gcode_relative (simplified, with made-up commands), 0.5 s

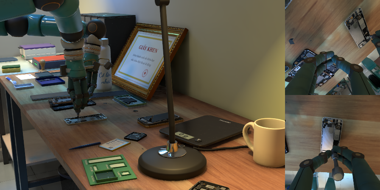R 516 -83 59, 1 0 -100, 11 -99 0, 4, tips 0 -10 145, 12 9 146, -12 13 145. L 580 46 55, -29 -12 -95, -70 -65 29, 0, tips 0 6 145, 12 -4 146, -12 -3 146. Base. Camera 172 -1256 391, 43 87 -25, 90 -45 -2

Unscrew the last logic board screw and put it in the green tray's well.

T1 G91 G1 X0.0 Y0.0 Z0.0 A0.0 B0.0 C0.0 S0.0
T1 M100 (thumb) 0.0 6.8 -4.0
T1 M100 (index) 0.0 -5.6 -2.1
T1 M100 (middle) 0.0 -4.9 -3.0
